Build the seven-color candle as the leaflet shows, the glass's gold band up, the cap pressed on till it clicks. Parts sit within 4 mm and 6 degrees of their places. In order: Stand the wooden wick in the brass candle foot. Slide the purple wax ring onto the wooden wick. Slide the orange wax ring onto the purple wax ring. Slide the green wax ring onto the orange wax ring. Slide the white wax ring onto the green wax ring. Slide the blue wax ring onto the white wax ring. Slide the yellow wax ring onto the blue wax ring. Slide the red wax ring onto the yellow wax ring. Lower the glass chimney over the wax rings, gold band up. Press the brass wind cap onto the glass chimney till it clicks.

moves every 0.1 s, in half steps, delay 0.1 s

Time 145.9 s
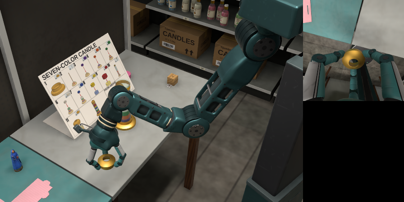C540 R466732451500600500574500567051t500466652i529517652m471517652e538704469

Ri472486486m528486487
Ri472486487m528486487
Ri472486487m528485487
R500498502i472486487m528485487
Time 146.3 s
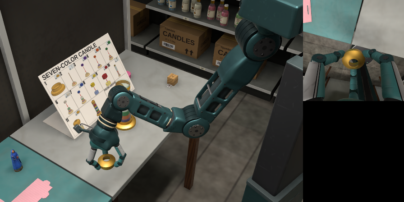C540 R466732451500600500574500567051t500466652i529517652m471517652e538704469

R502494516500502500500i472486487m528485487
R502488534500506500500i472486487m528486487
R500482562500510500500i472486487m528486487
R501474584500514500500i472486487m528486487
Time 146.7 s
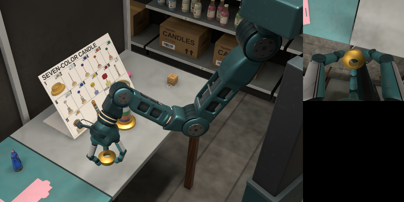C540 R467731455500600500576500565051t500466652i529517652m471517652e538704471

R502468598500516500500i472486487m528486487
R503468604502516498500i472486487m528486487
R506468605502518498500i472486487m528486487
R506466605502518500500i472486487m528486487
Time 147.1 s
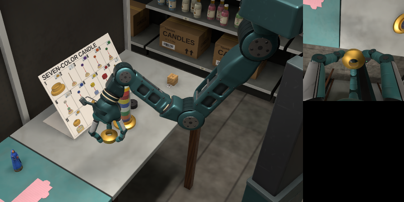C540 R467724476501600500583500556051t500466652i529517652m471517652e536703478

R507466605502518500500i472486487m528486487
R509466605500516500500i472486486m528486487
R511466604500516500500i472486486m528486487
R513466604502518500500i472486487m528486487
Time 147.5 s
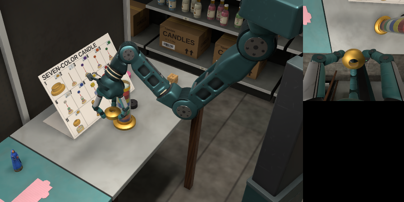C540 R469717499500600499589500545051t500466652i529517652m471517652e534701488

R513468604502518500500i472486487m528486487
R516470605502518500500i472486486m528486487
R518478605500518500500i472486486m528486487
R519488600500518500500i472486486m528486487
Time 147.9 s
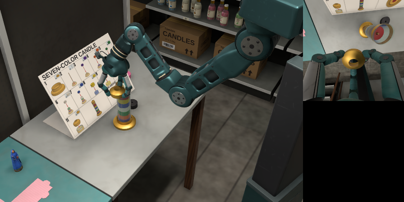C540 R472711521500600500595500533051t500466652i529517652m471517652e532696499

R518500588502516500500i472486486m528486487
R516510572502512500500i472486486m528486487
R512514553500508500500i471486486m529486487
R508512535500506500500i471486486m529486487
